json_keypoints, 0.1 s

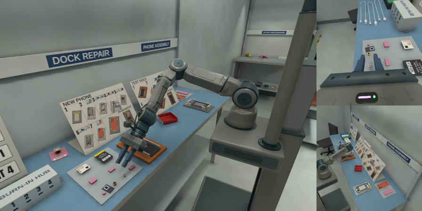R 466 518 88, 12 77 -63, 99 -16 0, 26. Camera 47 947 614, 44 -80 -42, -88 -48 -1
{"arm": {"points": [451.0, 425.9, 163.0, 443.1, 521.7, 87.6, 488.3, 514.4, 87.5]}}

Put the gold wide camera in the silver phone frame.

{"arm": {"points": [451.8, 462.4, 135.4, 445.1, 562.5, 65.7, 490.3, 555.2, 65.8]}}
